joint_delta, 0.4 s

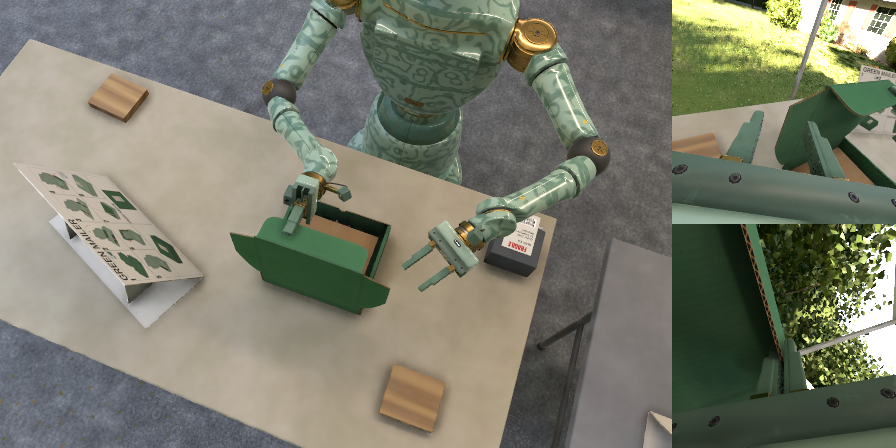R joints 70 20 -53 87 -24 -55 3, 769 -123 1031, 97 3 23, -23 -1 97, 3. L joints 97 45 -79 85 75 -22 21, 760 161 1021, 80 -56 -22, -57 -82 3, 46. Torso joints 195. Base. Camera 1183 128 2140, -39 -13 -91, -36 93 1

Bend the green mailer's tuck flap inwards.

R506500507514569476455539 L500499500499500501499500 B500500500
